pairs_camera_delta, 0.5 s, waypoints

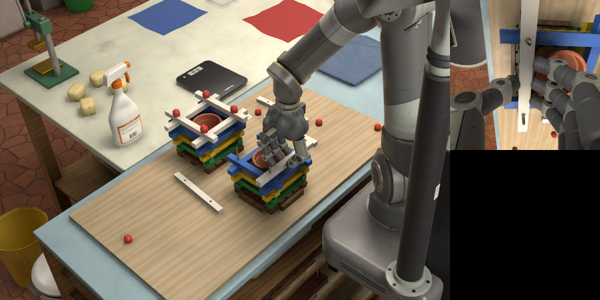R 160 23 1638, 4 73 68, -70 -46 54, 12, tips 0 -18 174, 30 17 177, 0 17 177, -30 17 177. Base. Camera 1244, -9 -76 -64

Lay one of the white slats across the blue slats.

position x=+0 y=+3 z=+2 rotation rx=+0.2 ry=-0.1 rz=+0.1 grip=+8 thumb thumb_x=+0 thumb_y=-4 thumb_z=+0 index index_x=+0 index_y=+3 index_z=+0 middle middle_x=+0 middle_y=+3 middle_z=+0 ring ring_x=+0 ring_y=+3 ring_z=+0 | base forward=+0 left=+0 turn_left=+0.0
